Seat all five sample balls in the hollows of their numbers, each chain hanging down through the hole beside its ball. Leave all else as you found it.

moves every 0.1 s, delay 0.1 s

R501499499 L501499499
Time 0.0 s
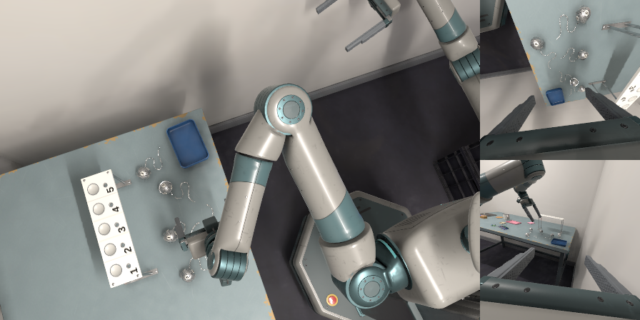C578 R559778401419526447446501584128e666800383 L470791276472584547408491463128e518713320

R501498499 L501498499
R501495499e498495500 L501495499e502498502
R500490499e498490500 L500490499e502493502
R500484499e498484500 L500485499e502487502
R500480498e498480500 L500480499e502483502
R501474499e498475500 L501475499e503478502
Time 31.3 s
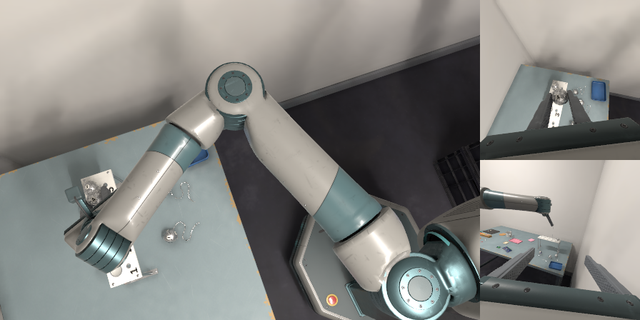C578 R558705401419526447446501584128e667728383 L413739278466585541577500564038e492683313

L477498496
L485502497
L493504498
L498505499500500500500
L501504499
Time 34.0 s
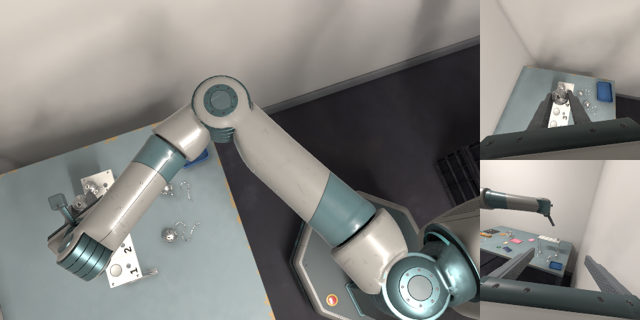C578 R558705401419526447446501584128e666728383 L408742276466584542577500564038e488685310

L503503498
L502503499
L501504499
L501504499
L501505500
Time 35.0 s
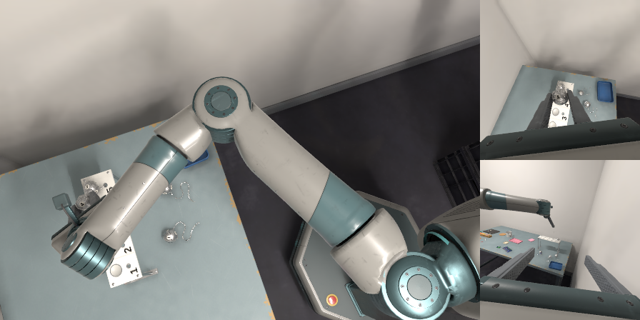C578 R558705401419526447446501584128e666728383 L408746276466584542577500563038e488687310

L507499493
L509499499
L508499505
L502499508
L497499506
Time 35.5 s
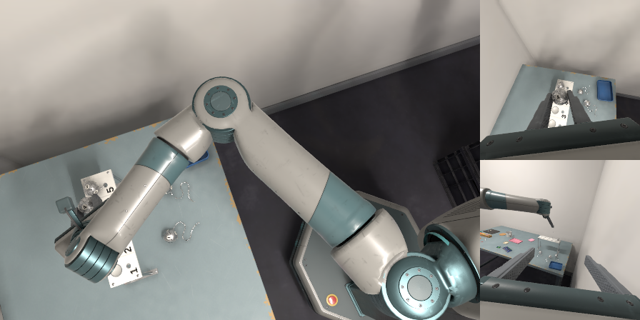C578 R559705401419526447446501584128e667728383 L410746276466584542577500564038e489687311

L496500500
L499503495
L502509494
L503515496
L502520498
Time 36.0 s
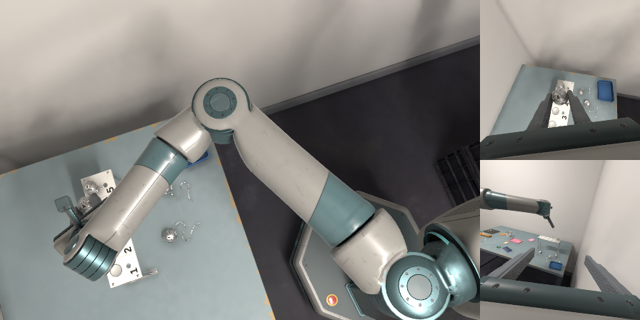C578 R558705401419526447446501584128e667728383 L409749276466584542577500564038e488689310

L502521500
L501515500
hold
hold
hold
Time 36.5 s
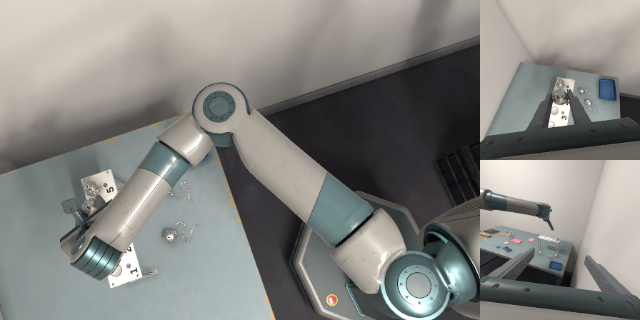C578 R558705401419526447446501584128e667728383 L409755276466584542577500564038e489693310

hold
hold
hold
hold
hold
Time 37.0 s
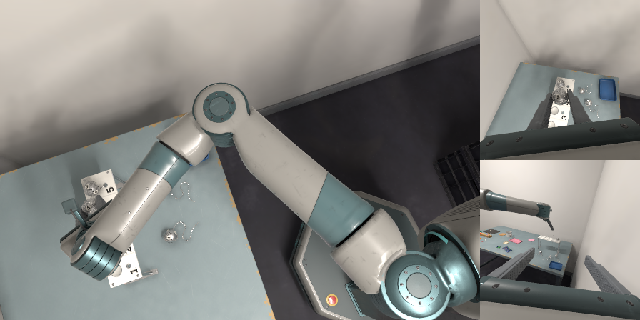C578 R558705401419526447446501584128e667728383 L409755276466584542577500564038e489693310

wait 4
L502504499
L502511500
L501524500e502512501
L500536501
L497548501
L493554502
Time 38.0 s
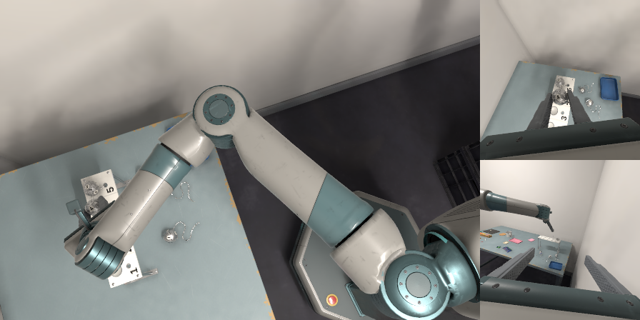C578 R559705401419526447446501584128e666728383 L408764276466584542577500563038e489699309

L487554504
L482548506e496528488
L483536505e496520489
L487525503e497513492
L493516501
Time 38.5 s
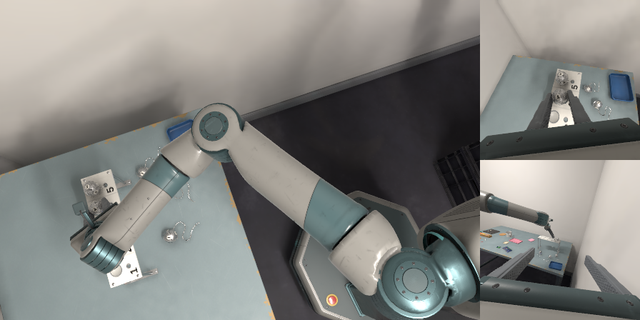C578 R558705401419527447446501584128e666728383 L402784278466584542577500563038e487710304

L498511501
hold
hold
hold
hold
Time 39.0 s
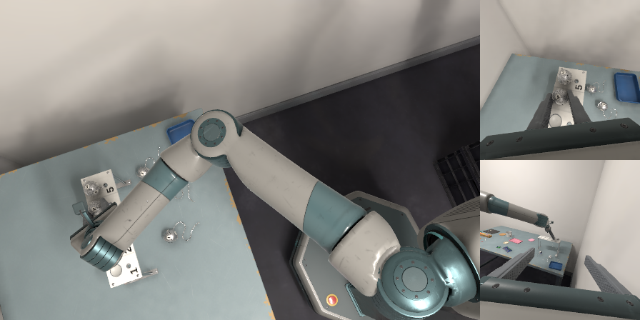C578 R558705401419526447446501584128e666728383 L401788278466584542577500564038e487712303

hold
hold
hold
hold
L501499499500500500510
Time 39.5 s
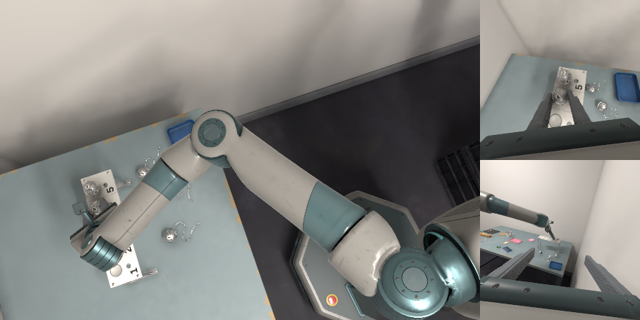C578 R558705401419526447446501584128e666728383 L401788278466584542577500564038e487712303

L501499499500500500507
hold
L503495498
L505490497
L508479493
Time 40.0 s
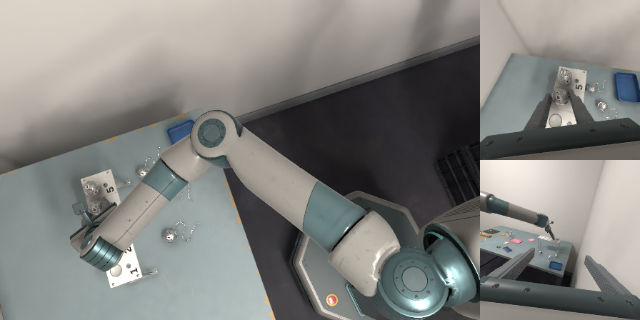C578 R558705401419526447446501584128e666728383 L401788278466584542577500564045e487711304

L512468489500500500503
L524469493500498501500e510482516
L540480504500495501503
L552498516501493501500
L558512523501492500500
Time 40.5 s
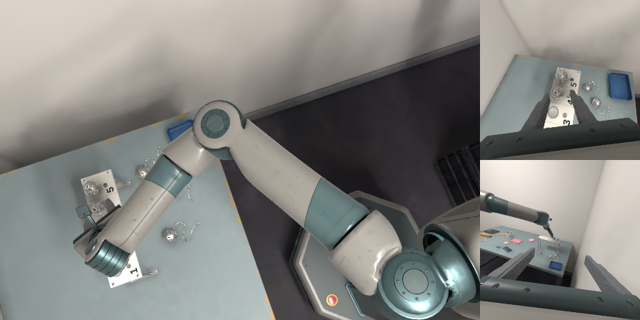C578 R558705401419527447446501584128e666728383 L410779277464584541575501566051e493706312

L555527525501491500500e552511537
L550538524500491500503e552516532
L544547522501490501500e550520526
L538552519501490501500e547524520
L534557517501489501500e544526515
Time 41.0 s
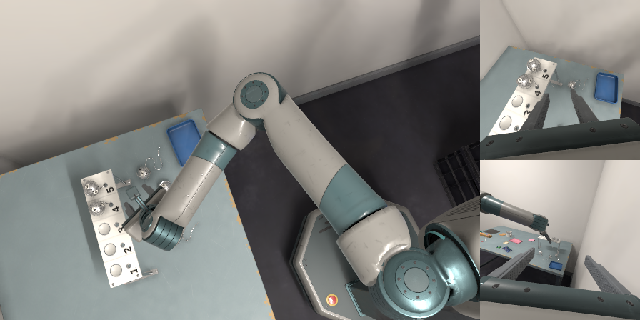C578 R559705401419526447446501584128e666728383 L430792287457583537566501575054e514713325

L530559515501489501500e541529510
L526558514501490501500e537530506
L522553512501491501503e532528503
L517543509501493501500e524522501
L513530506501495501500
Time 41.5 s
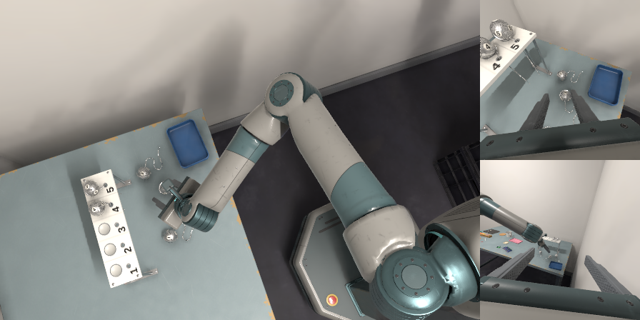C578 R559705401419526447446501584128e666728383 L441816294451581531554500584057e528725327

L507517503
L504508500
L501502499500499500500
hold
hold
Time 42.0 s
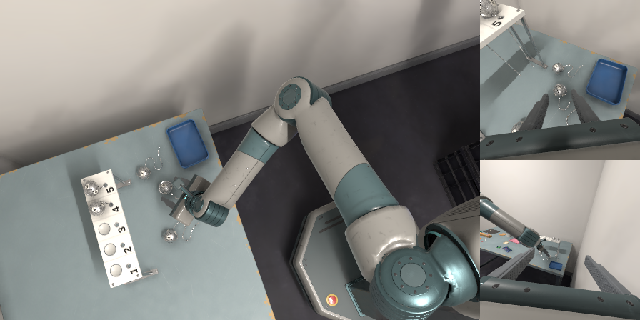C578 R559705401419526447446501584128e666728383 L444822295449581530551500586057e531727327

hold
hold
hold
L499499499
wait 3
L500500499
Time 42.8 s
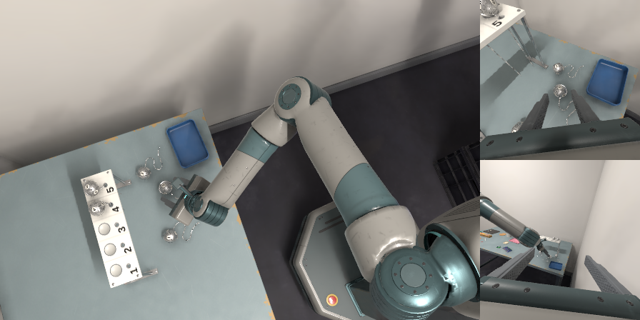C578 R559705401419526447446501584128e666728383 L443822295449581530551500586057e530727327

L498502500
L497505501
L493511504
L491516505
L488519507
L488519506e491507493
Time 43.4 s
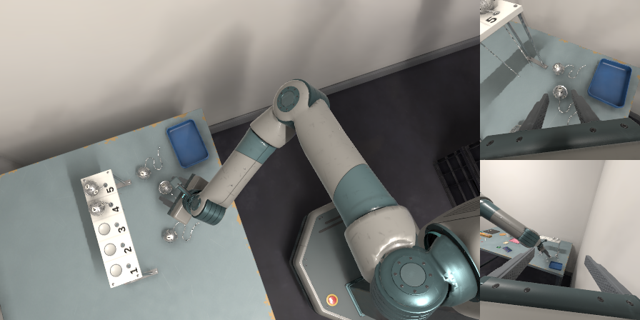C578 R559705401419526447446501584128e666728383 L441826297449581530551500586057e529730325

L491515506e492506494
L493511504
hold
L499502500
hold
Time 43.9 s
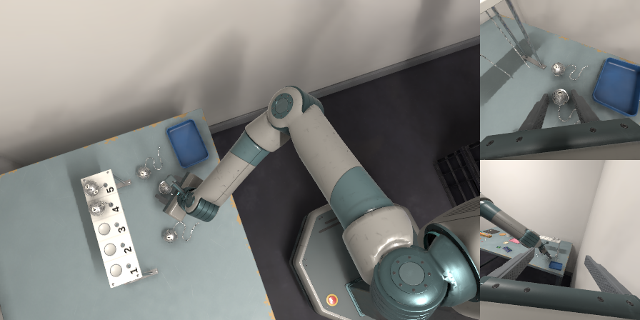C578 R559705401419526447446501584128e666728383 L437832299449581530551500586057e527732324

hold
L501499499500500500477
hold
hold
hold
hold
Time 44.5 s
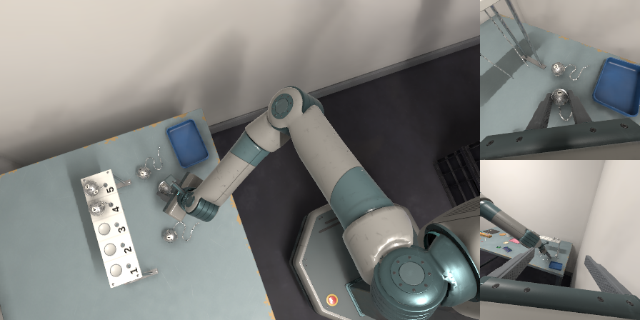C578 R559705401419526447446501584128e666728383 L437832299449581530551500586040e527732324

L500499499500500500493
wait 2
L502497499
L503493498
L507485497
L510478496
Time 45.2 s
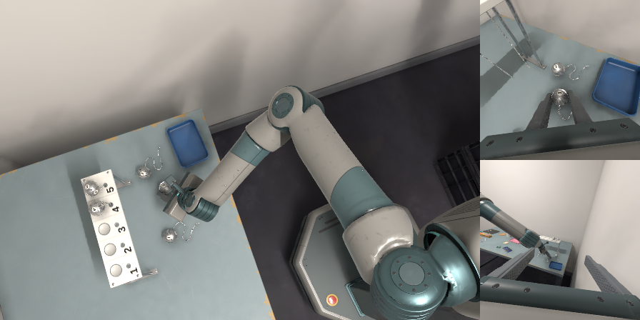C578 R559705401419526447446501584128e666728383 L438830298449581529551500586040e528731324

L514468494e508480512
L517461493e509475514
L520453492500499500500e511469516
L523448491e513467517
L523448491500499500500e513466516
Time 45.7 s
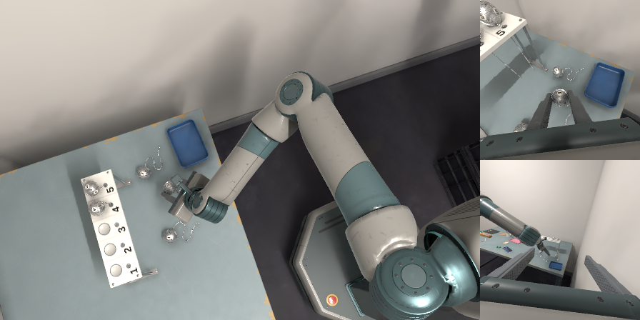C578 R559705401419526447446501584128e666728383 L445814296449581529550501587040e532721330

L521452492500499500500e511469513
L518459493e509471511
L515465493500499500500
L511472494
L508478495501499500500
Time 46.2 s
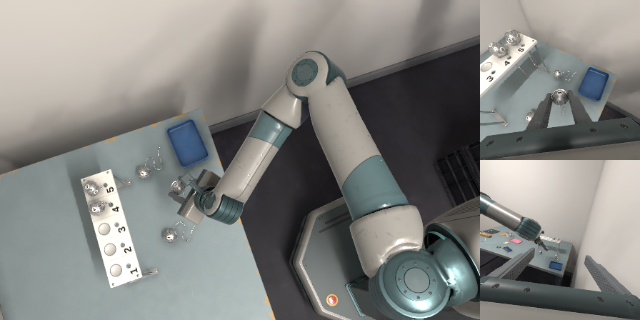C578 R559705401419526447446501584128e666728383 L452797293448581528549501587040e536710335

L506482496501499500500
L505484496500498500500
L502483496500498500500
L498481496500498500500
L493475494500498500500e491478501
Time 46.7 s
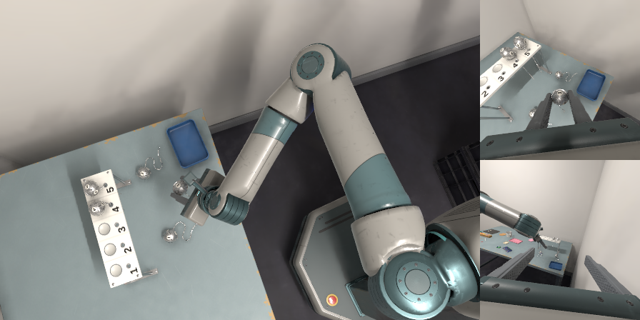C578 R559705401419526447446501584128e666728383 L454790292448581527547500588040e537705336

L488469492500498500500e487472501
L482462490500498500500e482468499
L478457489500497500500e479465496
L473450487501497500500e475458495
Re497500500 L469445486501496501500e475454493
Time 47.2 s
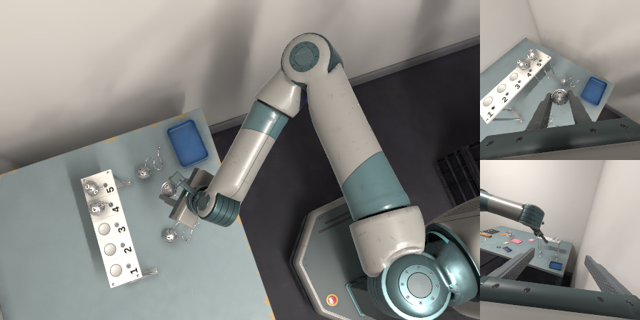C578 R559705401419526447446501584128e666728383 L447775289447581526544500590040e529692335

L466442484500496501500e476453491
L464442484500496501500e477452489
L462444483500496501500
L459447483
L456453482500497501500
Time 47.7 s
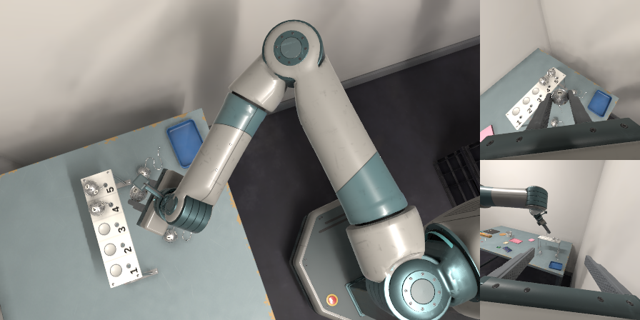C578 R559705401419526447446501584128e666728383 L431751282445580523539500592040e518672330

L453459481500497501500e470473479
L454468481500497501500e470478478
L457475483e471486479
L463485485e475493482
L470491488500499501500e479501486
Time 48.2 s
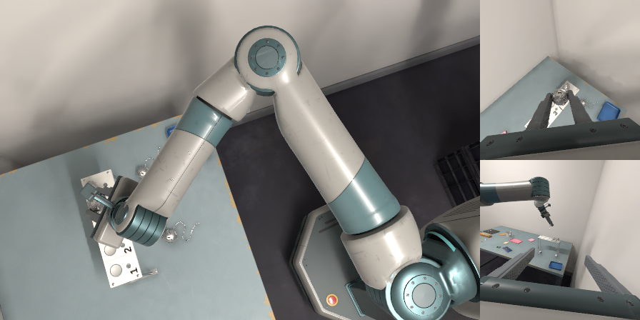C578 R558705401419526447446501584128e666728383 L413739275444580522536500593040e505663321

L479498491
L486501494
L493504496
L498505498
L501505499
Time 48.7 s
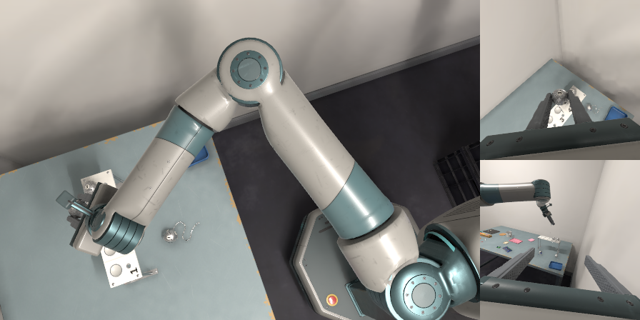C578 R558705401419526447446501584128e666728383 L406740273443580521536500593040e500665318

L502504499
L501503499
L501502499
hold
hold
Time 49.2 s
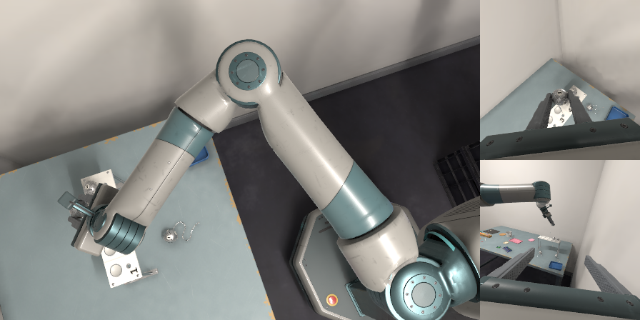C578 R558705401419526447446501584128e666728383 L406741273443580521536500593040e500666318

hold
hold
hold
L502499499
L503498499
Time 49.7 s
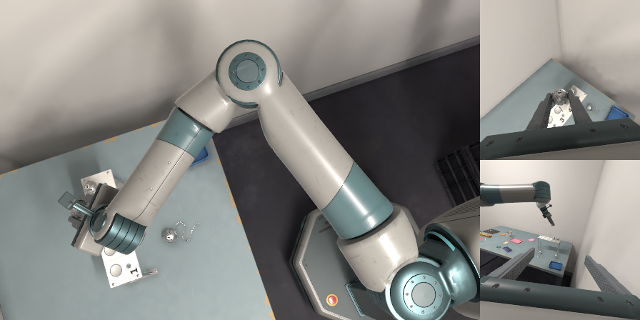C578 R559705401419526447446501584128e666728383 L406741272443580521536500593040e500666318

hold
hold
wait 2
L503500497
L505501496
L506501495
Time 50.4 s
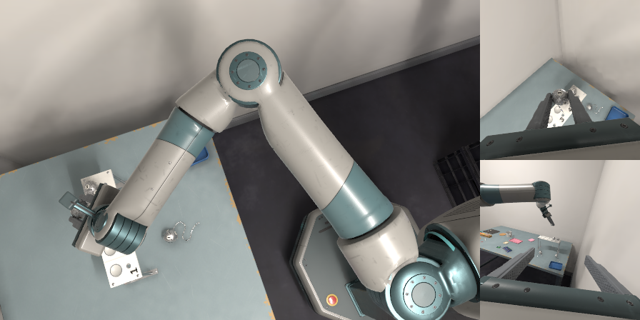C578 R559705401419526447446501584128e666728383 L407741272443580521536501593040e500666318

L505501496
L506501495
L506502495
L505502495
L503503497
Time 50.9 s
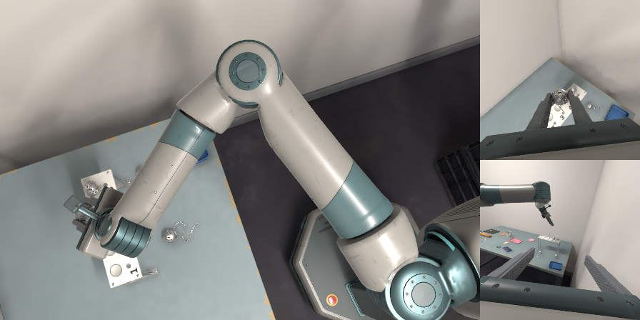C578 R559705401419526447446501584128e666728383 L409742271443580521536500593040e500667318

L502504498
L501504499
L501504499
L501504500
L500504502
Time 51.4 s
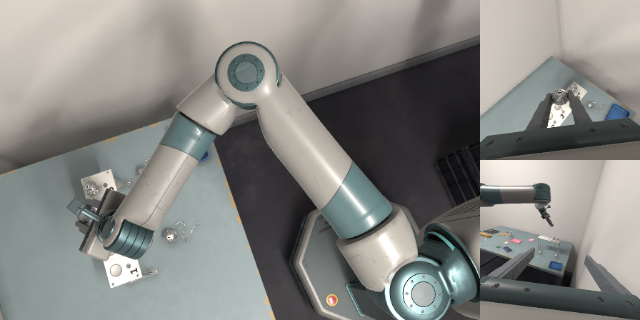C578 R558705401419526447446501584128e666728383 L409745270443580521536500593040e500669318

L499502503
L498501500
L498500495
L502499492e497498497
L507499493
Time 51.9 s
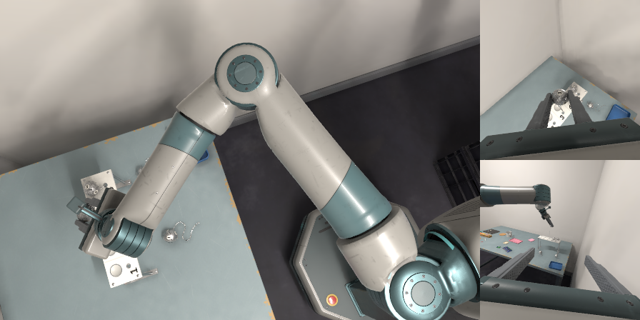C578 R559705401419526447446501584128e666728383 L408746270443580521536501593040e499670318

L509499499
L508499505
L502499507
L497499505
L496501500
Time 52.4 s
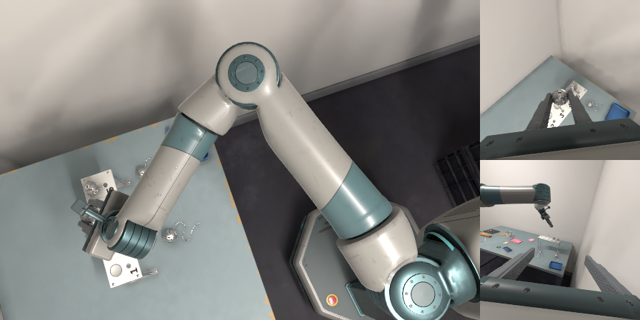C578 R559705401419526447446501584128e666728383 L410746271443580521536501593040e500669319

L499503496
L501510495
L502516496
L502520498
L501520499
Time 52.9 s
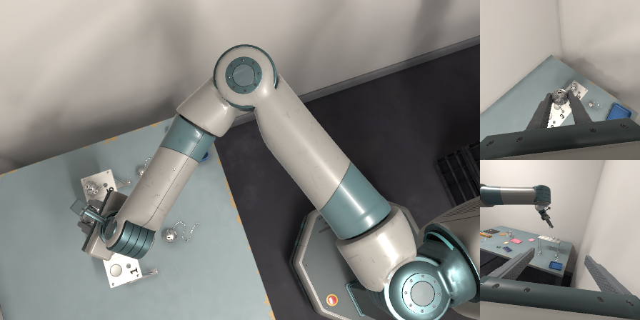C578 R559705401419526447446501584128e666728383 L409750270443580521536500593040e499673318

L501515500
hold
hold
hold
hold
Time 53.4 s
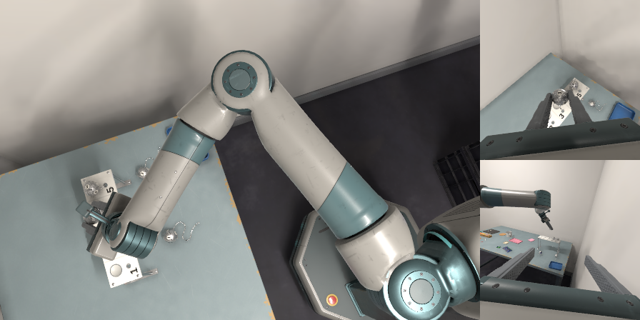C578 R558705401419526447446501584128e666728383 L409755270443580521536500593040e499676318

hold
hold
hold
hold
hold
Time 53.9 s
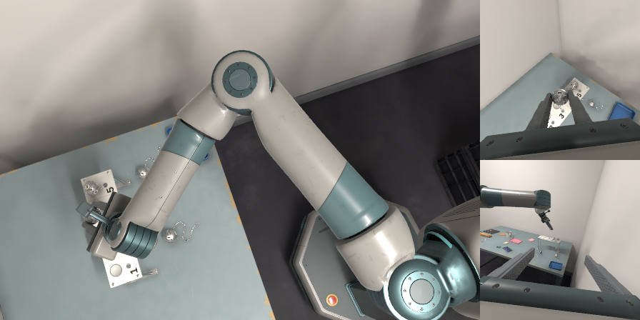C578 R559705401419526447446501584128e666728383 L409755270443580521536501593040e499676318

L501504499
L501511499e499507500
L501525500e499517501
L501537500e496526498
L499549497
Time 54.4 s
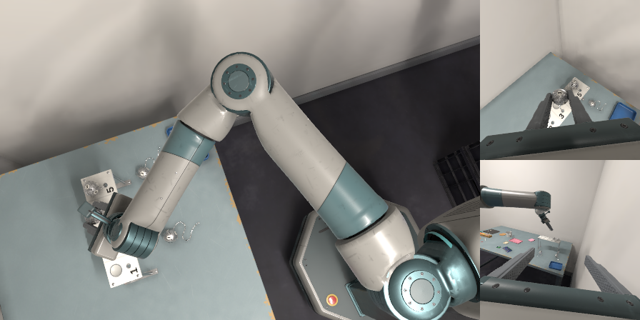C578 R559705401419526447446501584128e666728383 L409760270443580521536500593040e498680318

L496555494
L493553488
L491547484e486538485
L492536485
L494526488
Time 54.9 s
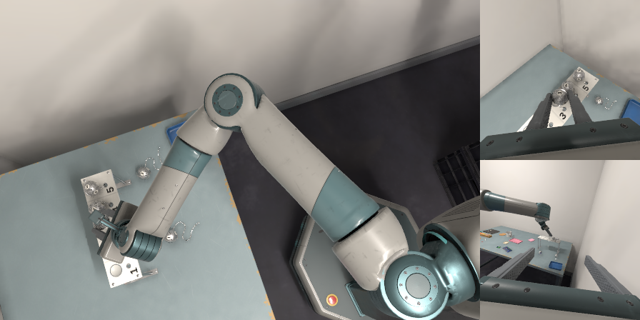C578 R558705401419526447446501584128e666728383 L406781267444580521536500593040e493697313

L497517493
L500511496
L501505499
hold
hold
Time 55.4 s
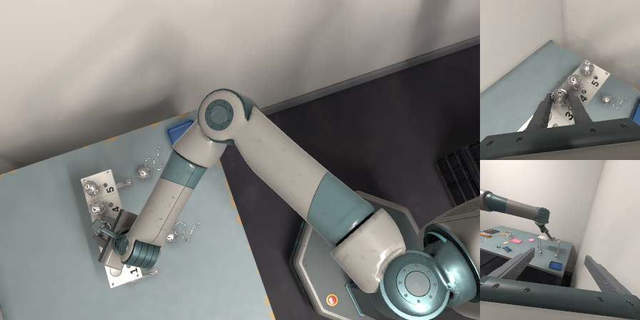C578 R558705401419526447446501584128e666728383 L405788265443580521536500593040e492702311

hold
hold
hold
hold
hold
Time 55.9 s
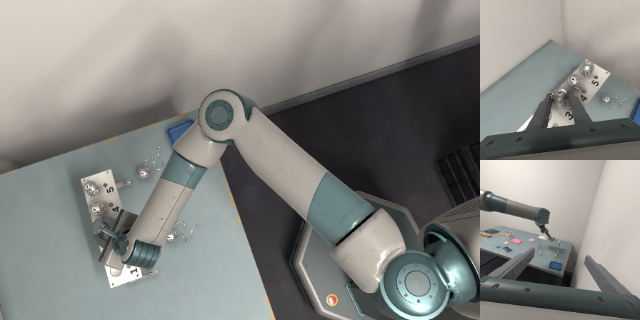C578 R558705401419526447446501584128e666728383 L405788265443580521536500593040e492702311

hold
L501499500500500500510
L501499499500500500505
hold
hold
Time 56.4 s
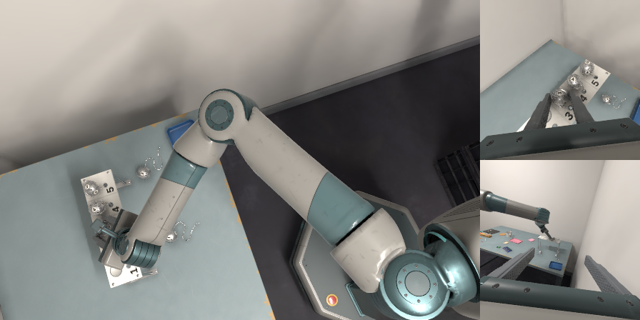C578 R558705401419526447446501584128e666728383 L405788265443580521536501593045e492702311

L502497499
L504493499
L508487497
L514477495
L522471494500498500503e508479510
L536475495501493499500e518475519
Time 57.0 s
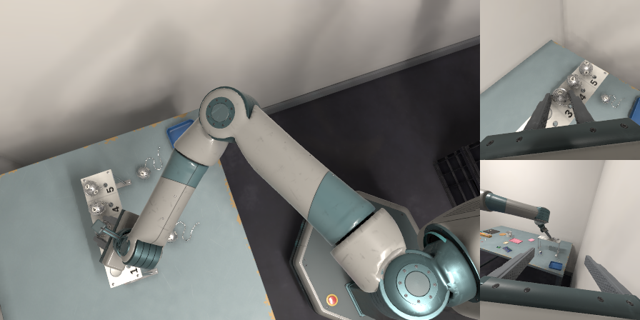C578 R558705401419526447446501584128e666728383 L407784264443580521536501593046e493698313

L549487498502486498503e528477525
L558504502503481497500
L559519504503479496500
L553534503502479496500
L546545501502478497503e536518520
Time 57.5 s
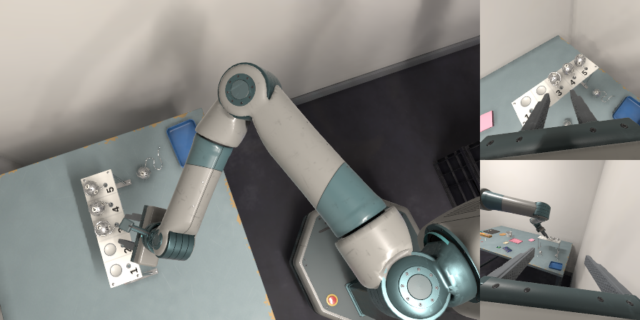C578 R559705401419526447446501584128e666728383 L428783264442581511514497599051e506694324

L539553499503474498500e532520516
L534557497503471499500e528521512
L530558497503471499500e524522509
L528557496503473499500e526531507
L524553496503476500500e527536505
